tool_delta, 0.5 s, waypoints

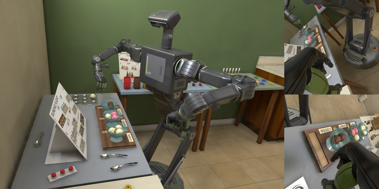R -268 596 1491, -20 98 -8, 70 8 -71, 29, tips 15 16 124, 15 78 126, 7 44 74, -10 40 66, -22 39 60. L 194 489 787, 0 100 0, 28 0 -96, 28, tips 15 -17 124, 16 -77 125, 6 -44 74, -10 -40 66, -21 -39 59. Base. Camera 722, 3 38 93, 100 -8 0

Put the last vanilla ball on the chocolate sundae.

R514437518514510569501t500500500i500501500m500500500r500500499l500500500 L500500500500500500499t500500500i500500500m500500500r500500500l500500500 B500500500
